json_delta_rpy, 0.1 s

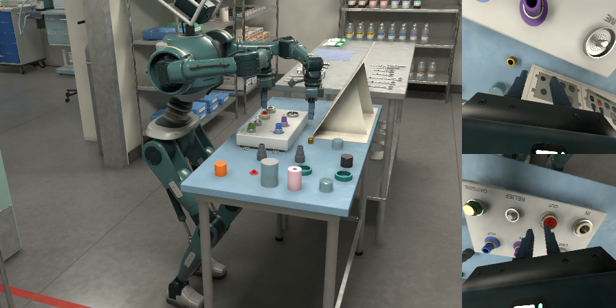R 317 72 124, 0 0 -100, -44 90 0, 22. L 515 85 95, -1 -1 -100, -17 99 -1, 46. Base. Camera 945 -1804 728, -36 85 -38, 93 37 -3

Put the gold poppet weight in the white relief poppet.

{"right": {"position": {"x": 6.5, "y": -26.0, "z": 2.1}, "rotation": {"roll": 0.1, "pitch": -0.1, "yaw": -3.8}, "grip": 0.33}, "left": {"position": {"x": 4.4, "y": -18.3, "z": -5.0}, "rotation": {"roll": 0.1, "pitch": -0.1, "yaw": 1.3}}}
